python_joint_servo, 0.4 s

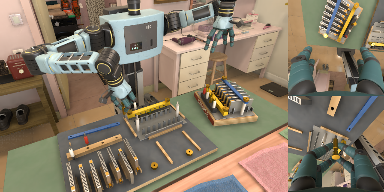R joints 78 75 -73 118 -75 89 24, 391 -251 145, -9 27 -96, -94 -34 0, 7, tips 19 -12 130, 19 11 131, -19 6 128, -19 -5 128. L joints 116 60 -88 110 -69 108 -36, 407 245 292, 0 0 -100, 0 -100 0, 112, tips 19 66 131, 19 -66 131, -19 -66 131, -19 66 131. Torso joints 728. Base. Camera 964 -510 607, -71 43 -56, 53 85 -3
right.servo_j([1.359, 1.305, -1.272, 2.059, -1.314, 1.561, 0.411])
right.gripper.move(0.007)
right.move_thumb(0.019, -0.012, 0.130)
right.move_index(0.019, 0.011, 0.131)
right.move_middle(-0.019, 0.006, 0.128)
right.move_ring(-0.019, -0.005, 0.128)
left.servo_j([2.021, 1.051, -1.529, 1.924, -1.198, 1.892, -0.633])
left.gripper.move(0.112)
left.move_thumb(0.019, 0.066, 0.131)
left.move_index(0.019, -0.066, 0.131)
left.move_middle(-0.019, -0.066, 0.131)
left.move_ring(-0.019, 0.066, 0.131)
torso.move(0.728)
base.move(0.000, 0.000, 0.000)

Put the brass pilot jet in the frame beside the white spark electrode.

right.servo_j([1.420, 1.110, -1.285, 2.319, -1.326, 1.501, 0.864])
right.gripper.move(0.000)
right.move_thumb(0.019, -0.001, 0.125)
right.move_index(0.019, -0.008, 0.122)
right.move_middle(-0.019, -0.006, 0.122)
right.move_ring(-0.019, 0.007, 0.122)
left.servo_j([2.020, 1.052, -1.529, 1.924, -1.199, 1.891, -0.633])
